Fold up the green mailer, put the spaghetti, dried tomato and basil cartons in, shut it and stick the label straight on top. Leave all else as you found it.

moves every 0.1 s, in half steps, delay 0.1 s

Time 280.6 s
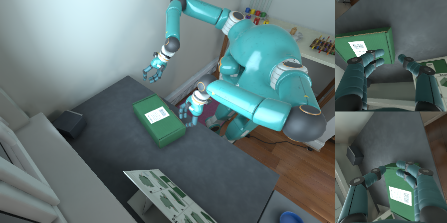C551 R473664445444583491575554538022t500480646i512519646m488519647e515594521 L521664373474597505537515408030t500524646i512477646m488477647e586593317

hold
hold
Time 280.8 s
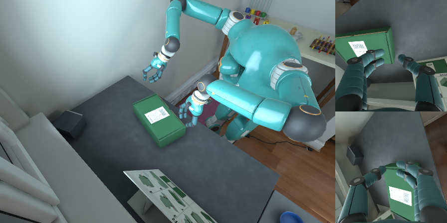C551 R473664445444583491575554538022t500480646i512519646m488519647e515594521 L521664373474597505537515408030t500524646i512477646m488477647e586593317

done
